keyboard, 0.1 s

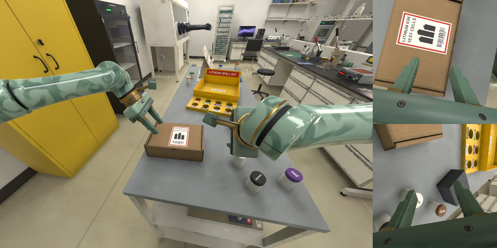R 139 265 280, 6 71 70, 7 -70 71, 60. L -112 306 366, 51 86 -5, -11 1 -99, 50. Base. Head 6 39. Camera 1304, 0 63 78, 100 0 0

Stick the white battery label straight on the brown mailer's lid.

L> a23 r8 z5
